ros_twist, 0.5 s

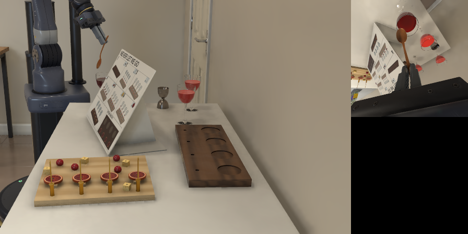R 423 183 1106, 41 39 -82, -68 73 1, 7. Base. Camera 2107 -201 1348, -88 37 -31, 38 93 3

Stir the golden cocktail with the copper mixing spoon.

twist: {linear: {x: 0.090, y: -0.127, z: -0.124}, angular: {x: -0.40, y: 0.61, z: -0.61}}
gripper: {position: 0.000}
cmd_vel: {linear: {x: 0.000, y: 0.000}, angular: {z: 0.000}}
